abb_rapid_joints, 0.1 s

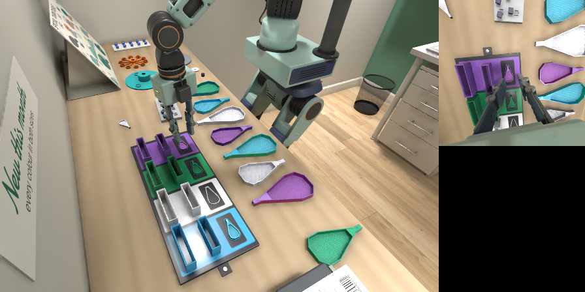R joints -50 45 -39 101 36 52 75, 478 188 70, -8 0 -100, -98 -17 7, 33. Torso joints 352. Base. Camera 658 733 543, -35 -64 -68, -89 46 3
MoveAbsJ [-50.3,44.8,-38.8,100.6,36.0,52.3,74.7], vmax, fine, tool0;
g_MoveTo 33.0;
Set_torso [351.7];
Set_base [0.0,0.0,0.0];

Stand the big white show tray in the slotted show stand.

MoveAbsJ [-42.0,45.7,-33.4,94.8,30.7,63.1,58.5], vmax, fine, tool0;
Set_base [-0.2,0.0,0.0];
